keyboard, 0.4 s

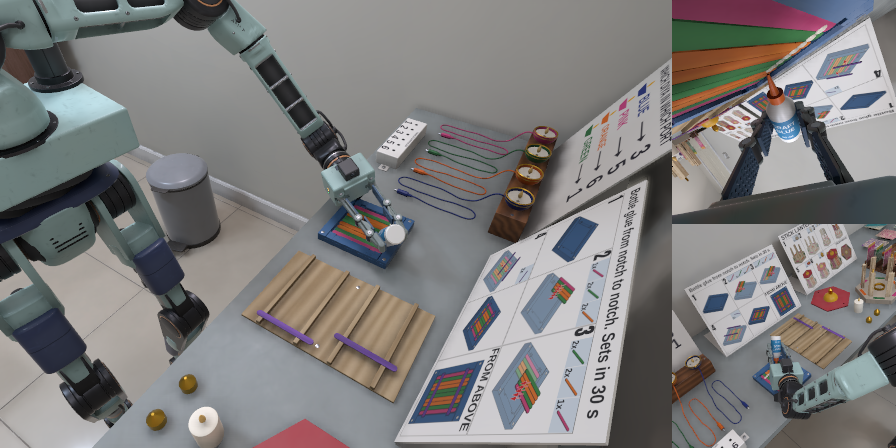R 117 535 531, 48 16 -86, 86 -25 44, 34. Base. Camera 606, 2 69 72, 100 -3 0

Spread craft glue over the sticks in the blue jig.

> a10 s19 x6
